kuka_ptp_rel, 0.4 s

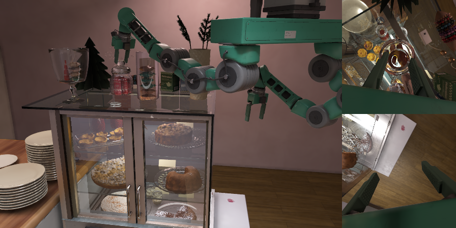R joints -6 -52 87 82 121 152 -63, 358 -180 628, 5 7 -100, 14 -99 -6, 104. L joints 19 78 23 24 138 128 -53, 699 461 929, 38 7 -92, 18 -98 0, 46. Torso joints 627. Base. Camera -815 875 1081, 87 -41 -27, -43 -91 0

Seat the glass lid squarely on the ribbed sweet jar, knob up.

L: PTP_REL {A1 -0.01, A2 0.22, A3 -0.14, A4 -0.21, A5 -0.09, A6 0.10, A7 -0.07}
L: GRIP(59.3)
